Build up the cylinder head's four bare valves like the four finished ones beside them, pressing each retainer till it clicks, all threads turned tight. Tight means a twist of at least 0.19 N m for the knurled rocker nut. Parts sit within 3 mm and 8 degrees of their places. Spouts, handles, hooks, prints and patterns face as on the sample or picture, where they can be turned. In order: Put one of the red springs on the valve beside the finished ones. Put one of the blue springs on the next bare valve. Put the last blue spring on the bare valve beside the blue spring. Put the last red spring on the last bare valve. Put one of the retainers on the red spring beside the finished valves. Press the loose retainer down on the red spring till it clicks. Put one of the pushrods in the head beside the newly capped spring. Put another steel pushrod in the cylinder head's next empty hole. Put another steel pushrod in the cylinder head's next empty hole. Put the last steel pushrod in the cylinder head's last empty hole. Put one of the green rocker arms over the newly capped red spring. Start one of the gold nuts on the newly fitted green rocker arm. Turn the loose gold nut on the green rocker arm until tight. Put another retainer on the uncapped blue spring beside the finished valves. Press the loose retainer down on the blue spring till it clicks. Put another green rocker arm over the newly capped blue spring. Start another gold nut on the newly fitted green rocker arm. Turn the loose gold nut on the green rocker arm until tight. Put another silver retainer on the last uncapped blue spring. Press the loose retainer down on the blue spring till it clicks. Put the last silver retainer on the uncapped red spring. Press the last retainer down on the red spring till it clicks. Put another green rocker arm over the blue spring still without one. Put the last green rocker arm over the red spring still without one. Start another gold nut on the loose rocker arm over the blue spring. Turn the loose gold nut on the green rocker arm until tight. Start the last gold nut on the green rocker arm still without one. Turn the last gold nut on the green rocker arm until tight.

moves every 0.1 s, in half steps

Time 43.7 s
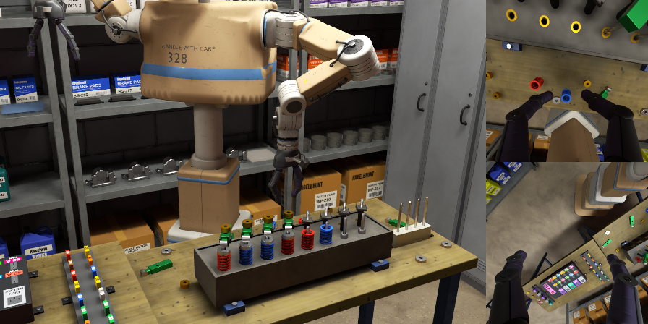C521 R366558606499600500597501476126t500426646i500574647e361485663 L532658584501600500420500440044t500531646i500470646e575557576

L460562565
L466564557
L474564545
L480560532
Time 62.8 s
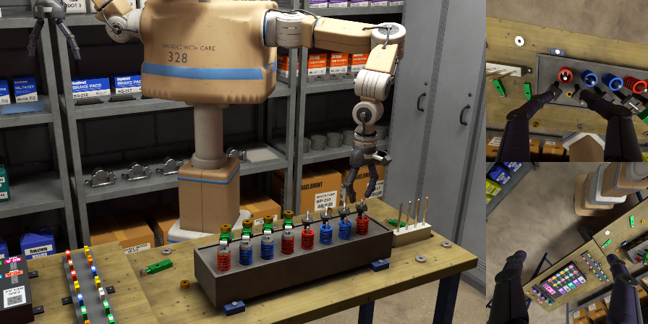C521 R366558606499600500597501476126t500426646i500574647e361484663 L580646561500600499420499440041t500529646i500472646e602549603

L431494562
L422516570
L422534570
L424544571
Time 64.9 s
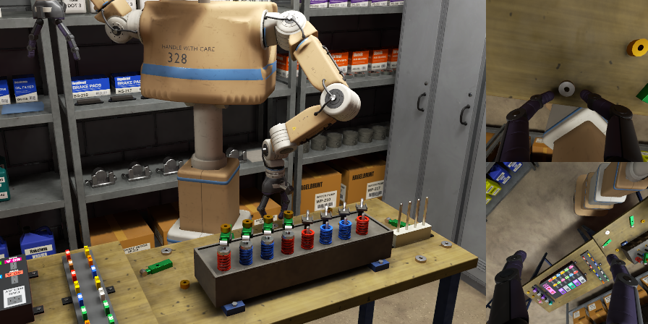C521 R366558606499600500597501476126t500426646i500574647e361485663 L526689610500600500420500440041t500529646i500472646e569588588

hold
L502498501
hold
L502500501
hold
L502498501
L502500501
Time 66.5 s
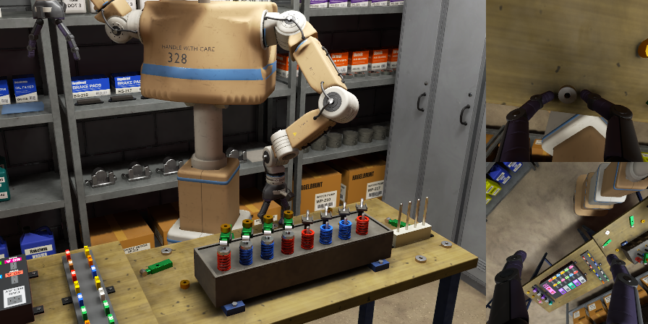C521 R366558606499600500597501476126t500426646i500574647e361485663 L526695610500600500420500440041t500529646i500472646e568590589

hold
Lt500496500i500504500
Lt500496500i500504500
Lt500496500i500504500
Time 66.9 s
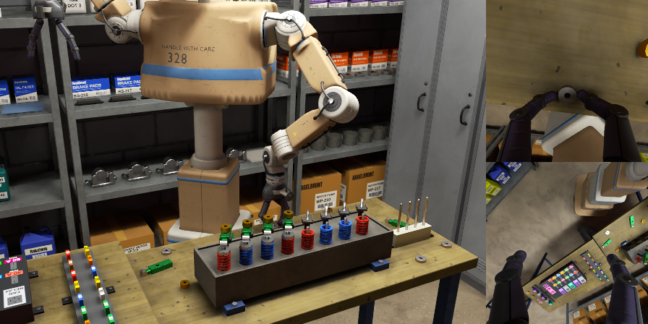C521 R366558606499600500597501476126t500426646i500574647e361485663 L526695610500600500420500440030t500523646i500477646e568590589

Lt500496500i500504500
Lt500501500i500501500
Lt500498499i500504499
Lt500494498i500509497
hold
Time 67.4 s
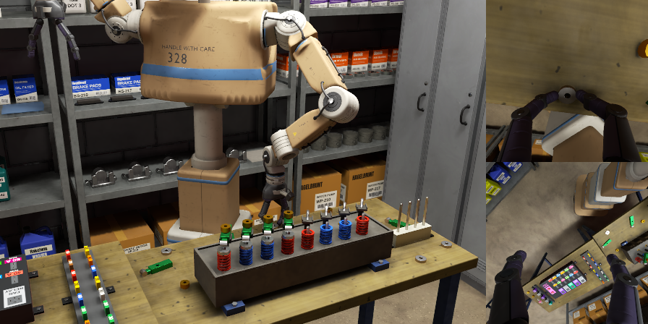C521 R366558606499600500597501476126t500426646i500574647e361485663 L526695610500600500420500440027t500522645i500479646e568590589

L501486498t500494499i500508498
L502466494i500508498
L506446480
L512428462t500497499i500505499e516448470
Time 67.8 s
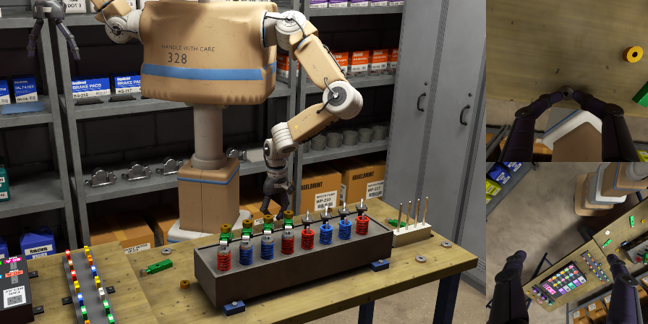C521 R366558606499600500597501476126t500426646i500574647e361485663 L527686607499600500420499440013t500516644i500487644e571586588

L514422449t500503502i500496503e517438468
L511450464t500499502i500499503
L505480486501500498500i500500502
Lt500496500i500504500
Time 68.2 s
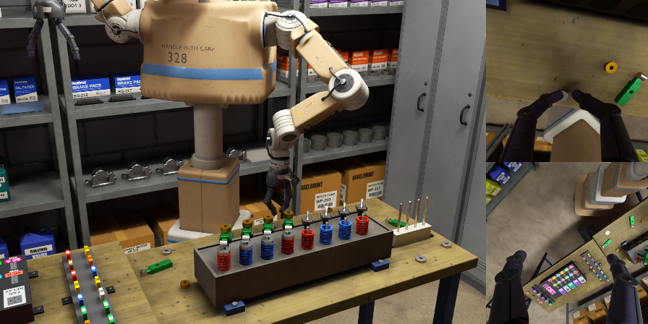C521 R366558606499600500597501476126t500426646i500574647e361485663 L529678600500600500420500440012t500515646i500486647e573578584

Lt500495500i500505500
Lt500495500i500505500
Lt500495500i500505500
Lt500499500i500499500
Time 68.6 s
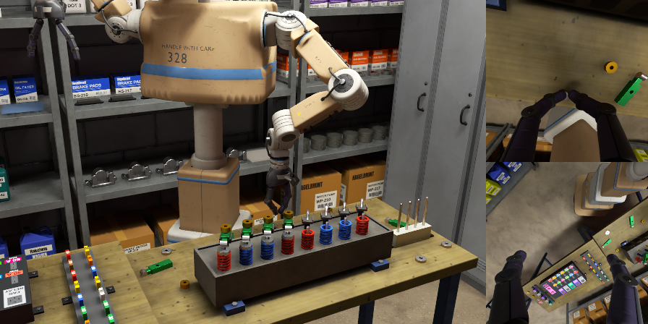C521 R366558606499600500597501476126t500426646i500574647e361485663 L529678600500600500420500440001t500509646i500492647e573578583

L496506512t500516500i500484500
L493520527t500520500i500480500
L490532539
L489538541
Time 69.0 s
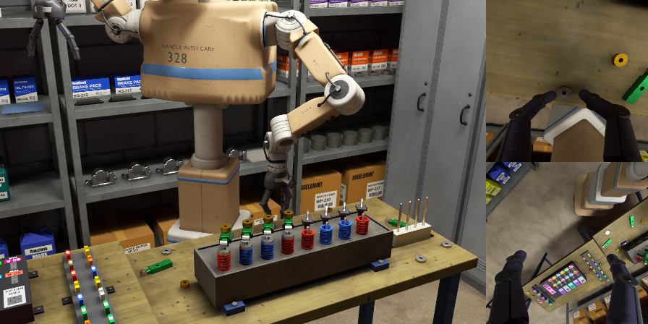C521 R366558606499600500597501476126t500426646i500574647e361485663 L527683606500600500420500440038t500528646i500474647e571582585

L489538536
L495534525
L497522515i500499500
hold
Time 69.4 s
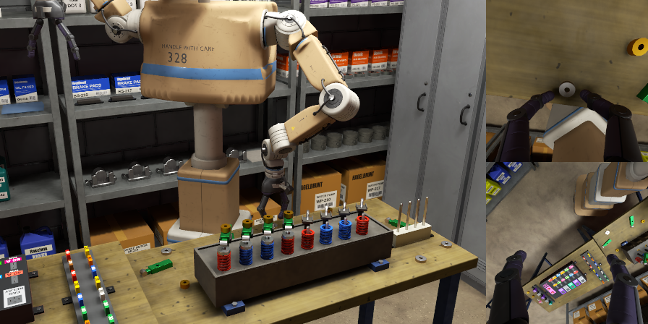C521 R366558606499600500597501476126t500426646i500574647e361485663 L526689610500600500420500440041t500529646i500472647e568588588

hold
hold
L502510501
L502522501
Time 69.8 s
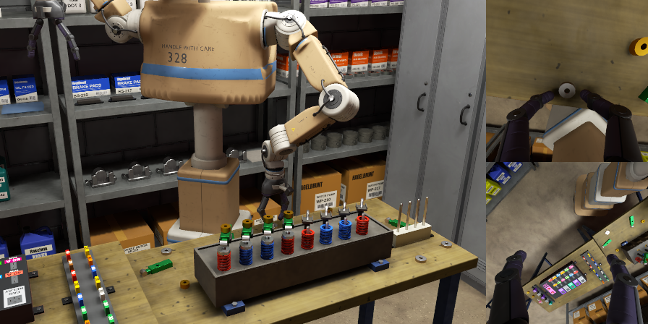C521 R366558606499600500597501476126t500426646i500574647e361485663 L526691610500600500420500440041t500529646i500472647e568588588

L501522503
L501518503
L501510503
hold
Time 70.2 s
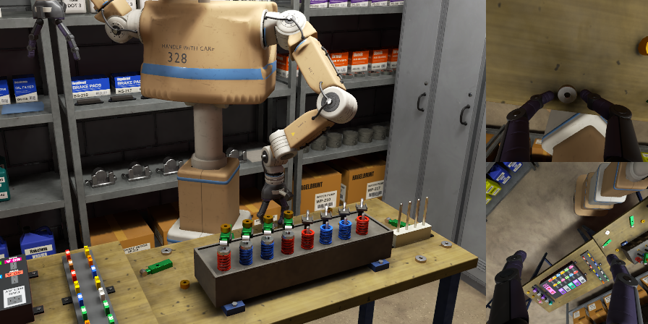C521 R366558606499600500597501476126t500426646i500574647e361485663 L526695610500600500420500440041t500529646i500472647e567590589

hold
Lt500495500i500505500
hold
Lt500495500i500505500
L502498501t500495500i500505500
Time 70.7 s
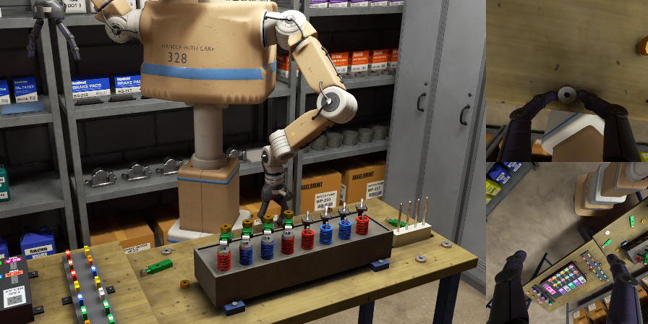C521 R366558606499600500597501476126t500426646i500574647e361485663 L526695610500600500420500440032t500524646i500476647e567590589

Lt500495500i500505500
Lt500501500i500502500
Lt500497499i500506498
Lt500492497i500512496
L500496500t500488496i500516494
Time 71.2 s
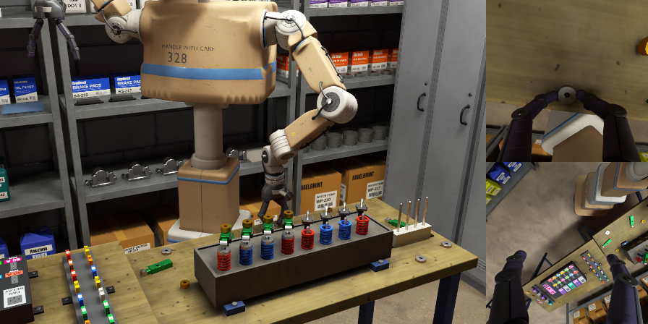C521 R366558606499600500597501476126t500426646i500574647e361485663 L526695610500600500420500440027t500522646i500479646e567590589

L502478497
L504456488
L510440468i500509498
L514426449i500509497
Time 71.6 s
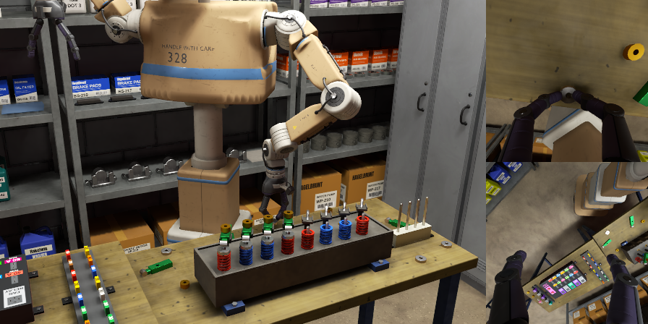C521 R366558606499600500597501476126t500426646i500574647e361485663 L527687607500600500420500440015t500517644i500485644e570585587

L517424436t500492498i500511497
L519426430i500511496
L520430429
L521430424e520434482
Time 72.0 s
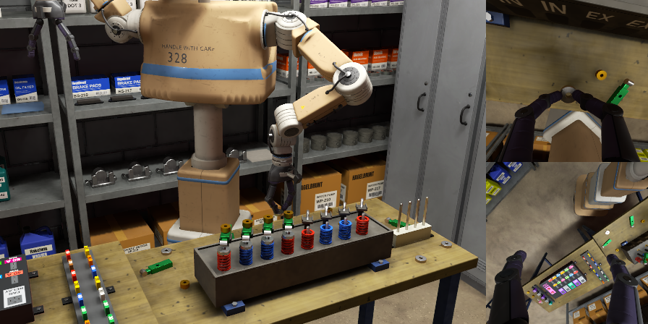C521 R366558606499600500597501476126t500426646i500574647e361485663 L530671592500600500420500440015t500517645i500485645e576572582

L520434422e517436485
L521434420
L521438420
L521442420
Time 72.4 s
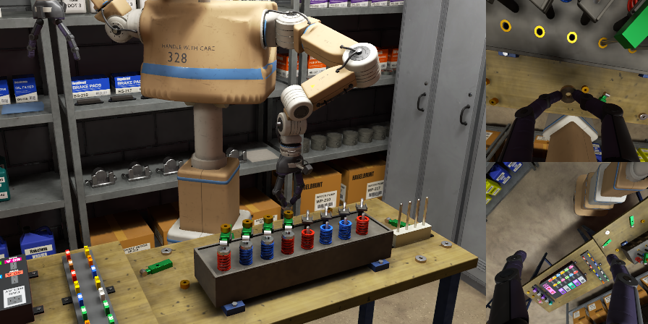C521 R366558606499600500597501476126t500426646i500574647e361485663 L534659577500600500420500440015t500517645i500485645e580560581

L522444415
L523448414
L523456414t500494498i500509497
L521464417t500498499i500504499
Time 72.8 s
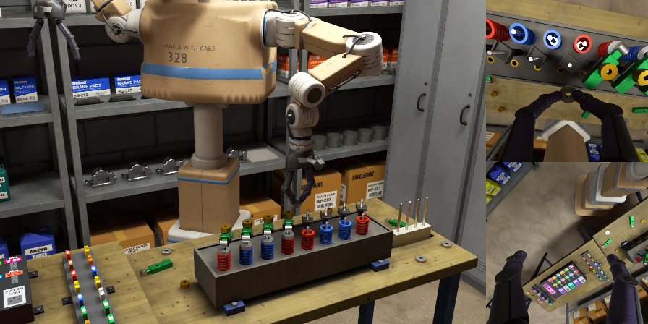C521 R366558606499600500597501476126t500426646i500574647e361485663 L540647556500600500420500440015t500517645i500485645e581553579

L519476423t500499499i500502499
L517492436
L515510447t500498499i500503499
L510526461
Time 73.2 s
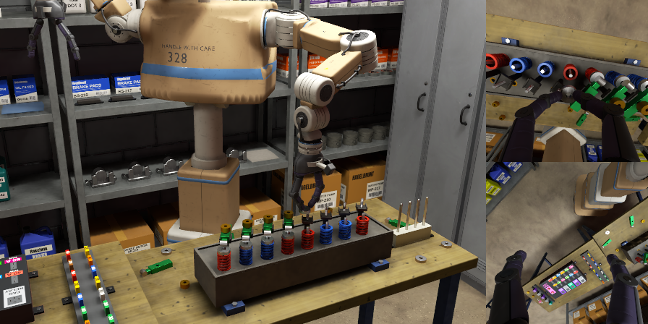C521 R366558606499600500597501476126t500426646i500574647e361485663 L543646541500600501420500440015t500517645i500485645e576552576

L507536476t500497499i500504498
L504538491t500496499i500506498
L501522498t500494498i500508497
Lt500495499i500506498
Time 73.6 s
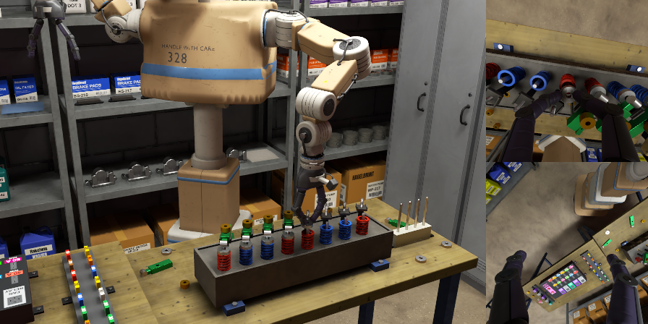C521 R366558606499600500597501476126t500426646i500574647e361485663 L544653537500600500420500440015t500517645i500485645e572556574

Lt500498499i500502499
hold
hold
hold
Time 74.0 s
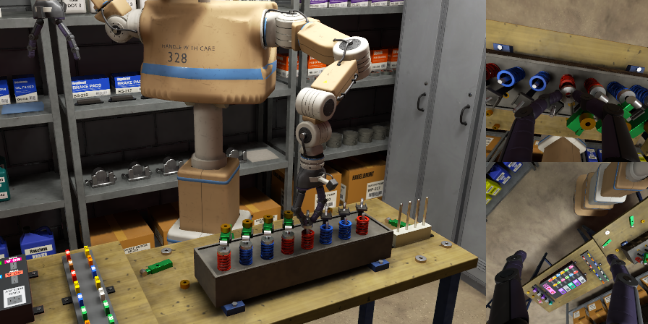C521 R366558606499600500597501476126t500426646i500574647e361485663 L544653537500600500420500440015t500517645i500485645e572556575

hold
hold
L499496504
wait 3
L501500503
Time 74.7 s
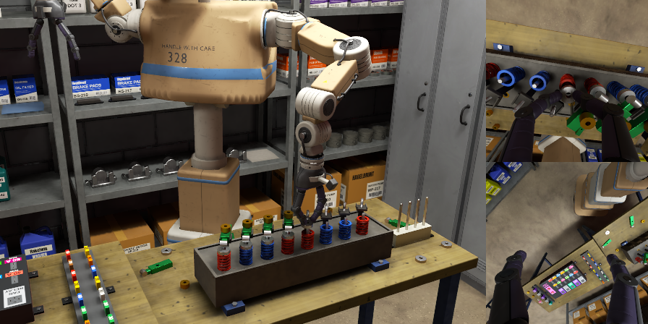C521 R366558606499600500597501476126t500426646i500574647e361485663 L544653538500600500420500440015t500517645i500485645e572555575

L503504502
L503510502
L502516504
L502522504i500504499
